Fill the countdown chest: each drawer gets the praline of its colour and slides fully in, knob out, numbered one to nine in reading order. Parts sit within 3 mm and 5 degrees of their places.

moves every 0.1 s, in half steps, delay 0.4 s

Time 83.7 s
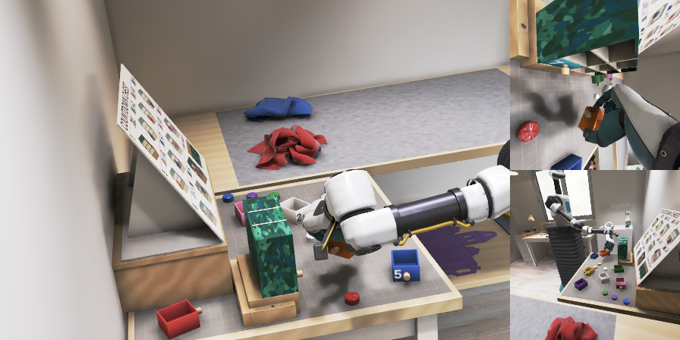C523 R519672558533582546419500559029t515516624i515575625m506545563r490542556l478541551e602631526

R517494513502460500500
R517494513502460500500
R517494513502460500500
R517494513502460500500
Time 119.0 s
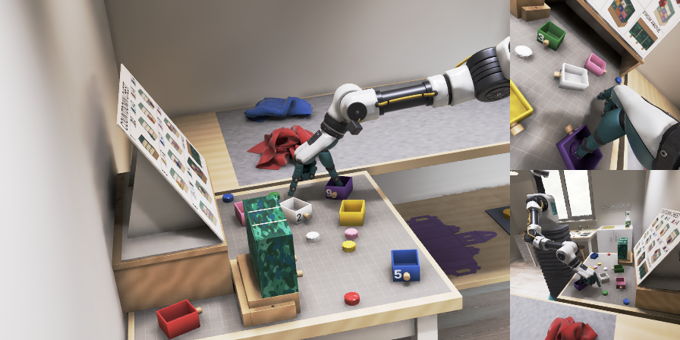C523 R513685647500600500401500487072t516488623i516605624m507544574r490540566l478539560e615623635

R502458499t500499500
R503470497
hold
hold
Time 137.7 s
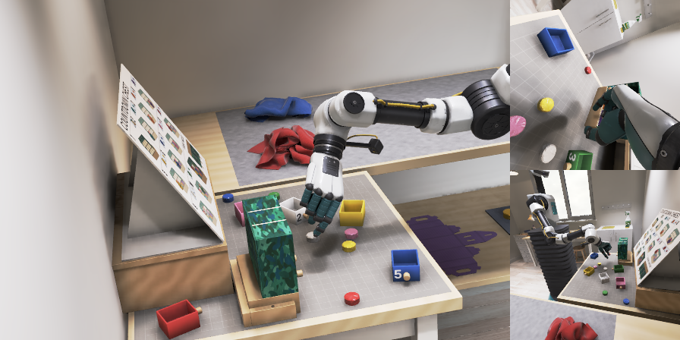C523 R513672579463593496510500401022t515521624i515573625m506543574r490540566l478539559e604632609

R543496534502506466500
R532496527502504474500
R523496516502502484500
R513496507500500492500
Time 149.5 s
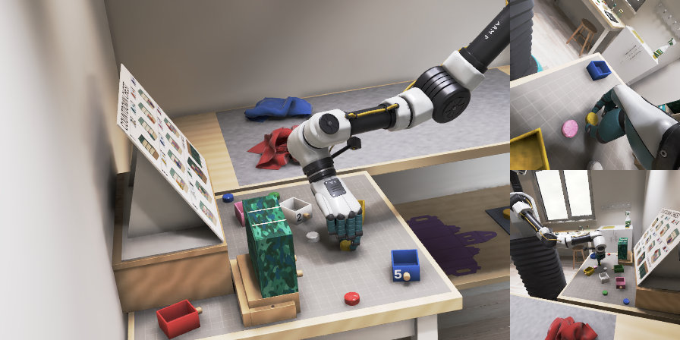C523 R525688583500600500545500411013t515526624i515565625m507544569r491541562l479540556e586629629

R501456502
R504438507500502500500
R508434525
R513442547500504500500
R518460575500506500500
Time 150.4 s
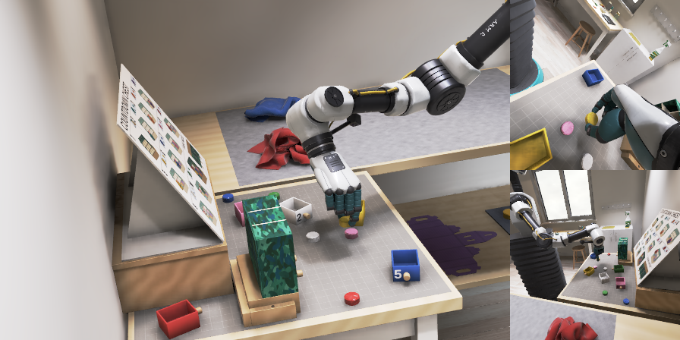C523 R527673590499600500543500410013t515526624i515565625m507543569r491541561l479540555e586626646

R513494547
R505496520
R502496507
hold
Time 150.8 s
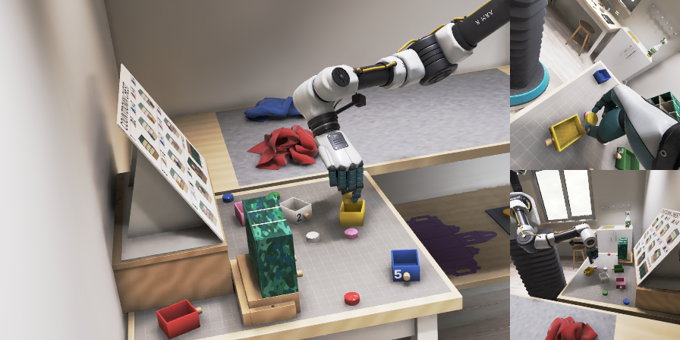C523 R531671610499600500539501408013t515526624i515565625m507543569r491541561l479540555e589613669

hold
Rt499505499r499500499l500501499
hold
hold
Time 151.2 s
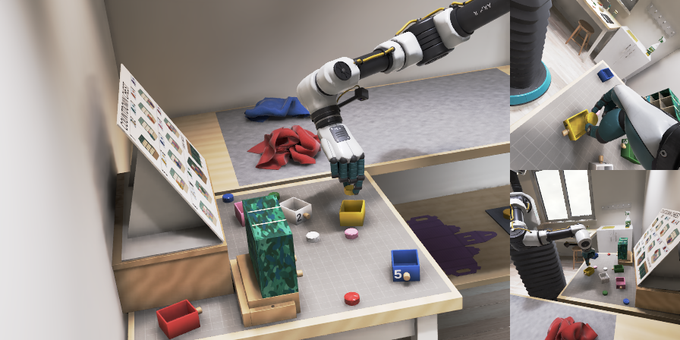C523 R532671614500600500538500407013t515526624i515565625m507543569r491541561l479540555e589610673

hold
hold
R500512500
R500526502
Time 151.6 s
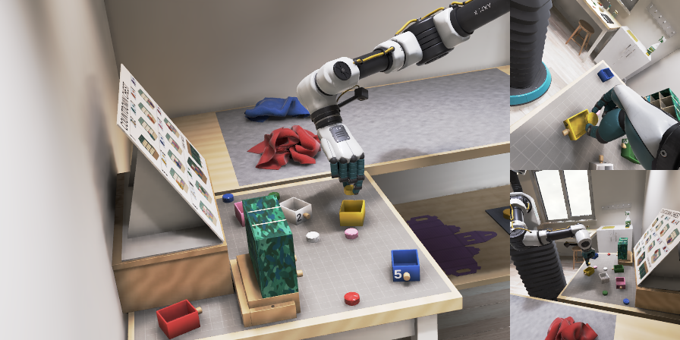C523 R532671614500600500538500407013t514526624i515565625m507543569r490541560l478540555e589610673

R501538502498502500500
R501538502
R502534500
R502522499
R502512500
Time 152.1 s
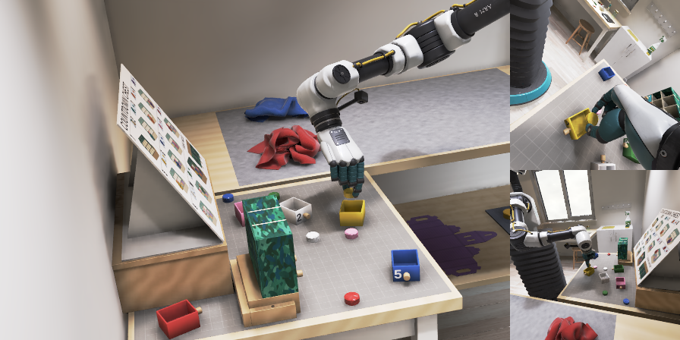C523 R532676614500600500537500407013t514526624i515565625m507543569r490541560l478540555e590614670

R502508500t501504500i501496500
Rt500501500i500499500
Rt500499500i500501500
Rt500497500i500502500
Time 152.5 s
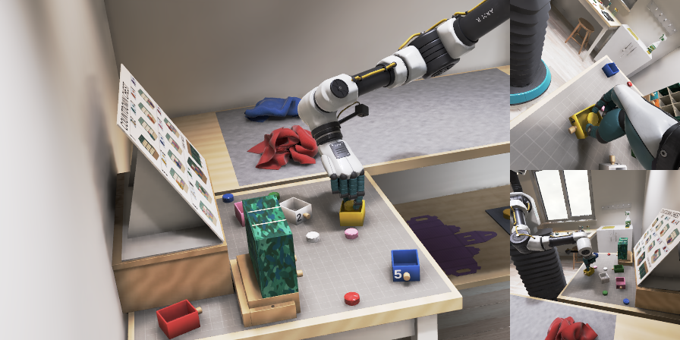C523 R532681614500600499537499407013t514526624i515565625m507543569r490541560l478540555e591618668

hold
hold
Rt500500499i500502500m500500501r500500501l500500501
Rm500500502r500500502
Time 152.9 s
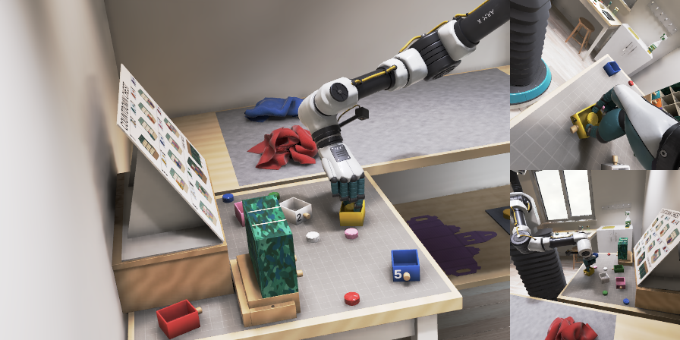C523 R532682615500600499537499407015t514525625i515567626m507543569r490541560l478540555e591618667

Rl500500502
Rt501500501m500500502r500500502l501499503
Rm500500502r500500502
Rm499500502r500500502l501499502
Rm499500502r500500502
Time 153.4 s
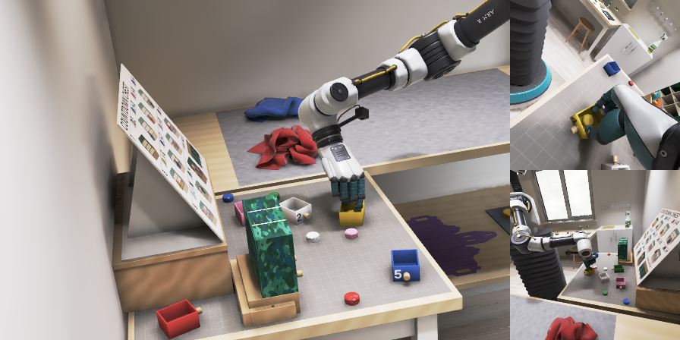C523 R532682615500600499537499407018t515524624i515569626m507543571r490541563l478540557e591618667

Rl500500501
hold
Rm500500501
Rt500505499i500495499
Rt500506499i500494499m500500498r500500498l501500498
Rt500504499i500496499m500501500r500500501l501500500
Rt500499500i500501500m500501501
hold
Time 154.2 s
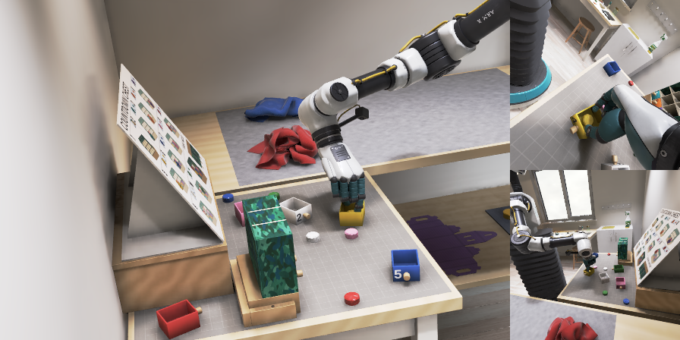C523 R532682615500600499537499407016t515525625i515569626m506543574r490541565l478539559e591618667

Rl500500501
hold
R502496499
R502490499
R502482499502500500500
R502474499
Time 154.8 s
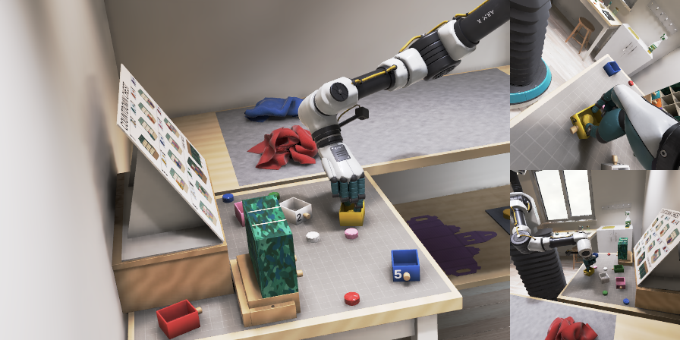C523 R532682615500600499537499407014t515527624i516567625m506544574r490541566l479539560e591618667

R505470495502498500500
R506476493
R506486491500498500500t500497500i499503500
R506494491500496500500
R506496491t500495500i500505500
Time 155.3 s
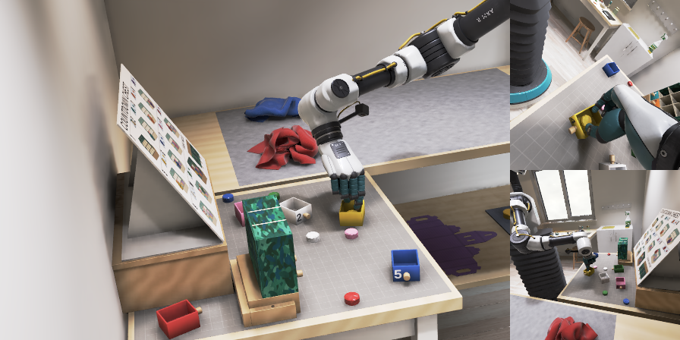C523 R532679614500600500537500407014t515527624i516567625m506544574r490541566l479539560e590616669

R506498491500496500500
R507498489t500495500i500505500
R507496489500496500500t500496500
R506496491t500494500i499506500
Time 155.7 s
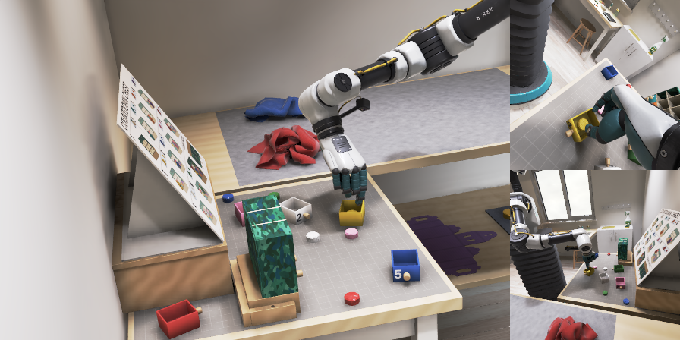C523 R533677613500600501539501408018t515524624i515569625m506544574r490541566l479539560e590616669

R506498491500496500500i500504500
R508498492t500494500i500505500
R509498490500498500500
R506496491500498500500t500495500i500505500
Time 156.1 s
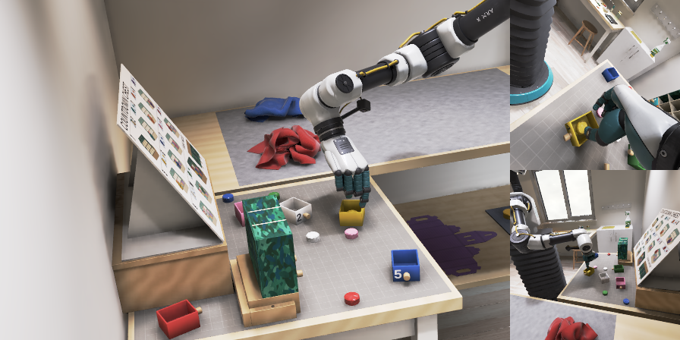C523 R534677611500600501541501409025t515519624i515575625m506544574r490541566l479539560e590617668

R506498491500496500500t500496500i500504500
R506498491500496500500t500495500i500505500
R509498490i500504500
R507496489500498500500t501496500i500505500
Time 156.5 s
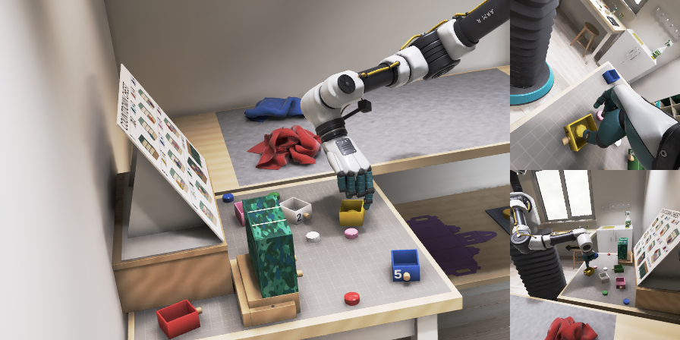C523 R535677610500600500543501410034t515513624i515580625m506544574r490541566l479539560e591618667

R506496491500496500500t501496500i500504500
R506496491500496500500t500495500i500504500
R506498491500496500500t500495500i500504500
R508498492t500495500i500505500
